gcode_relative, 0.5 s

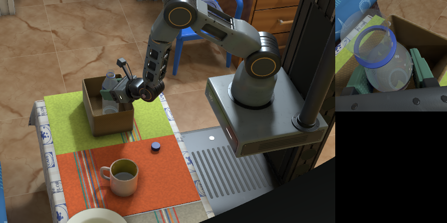R 491 -220 563, 59 -63 -50, -73 -68 0, 56. Camera 807 1125 1897, -26 -64 -72, -95 29 8

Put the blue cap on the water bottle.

G91 G1 X-0.8 Y0.5 Z-0.1 A0.0 B0.0 C0.0 S80.1
